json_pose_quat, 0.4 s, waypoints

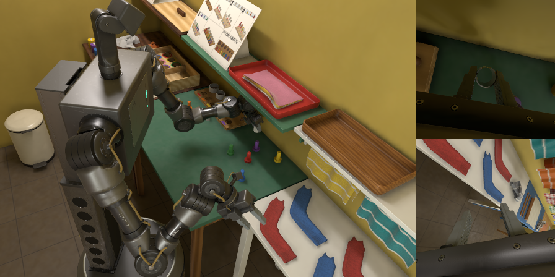R 549 -251 270, 69 -6 -72, 72 -6 69, 50. L 579 486 66, 34 24 -91, 58 -81 0, 31. Base. Camera 435 -893 1155, -6 75 -66, 99 12 5
{"right": {"position": [0.549, -0.251, 0.270], "rotation": [0.276, 0.685, 0.626, 0.252], "gripper": 0.050}, "left": {"position": [0.579, 0.486, 0.066], "rotation": [0.064, -0.930, -0.298, -0.206], "gripper": 0.031}, "base": [0.000, 0.000, 0.000]}

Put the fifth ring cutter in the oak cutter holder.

{"left": {"position": [0.490, 0.587, 0.073], "rotation": [0.069, -0.922, -0.320, -0.204], "gripper": 0.028}}
